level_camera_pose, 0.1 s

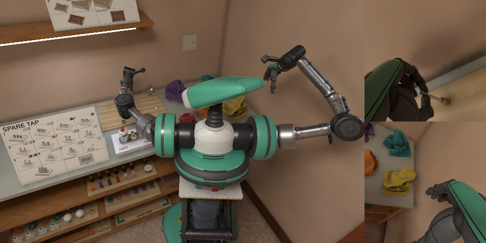R 423 534 889, 0 100 0, 3 0 100, 96, tips 15 -12 123, 21 106 124, 4 106 125, -13 107 122, -28 104 102. L -374 823 1293, 0 100 0, 53 0 -85, 0, tips 17 -36 106, 20 -54 108, 6 -43 69, -9 -41 61, -21 -40 55. Base. Camera 920, 0 66 75, 100 0 0
R606633472500600500503500600096t500500500i500500500m500500500r500500500l500500500 L407706573500600500553500415000t500500500i500500500m500500500r500500500l500500500 B500500500

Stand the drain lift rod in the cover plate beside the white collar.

L406703573500600500553500415001t501497499i500503499r500501500
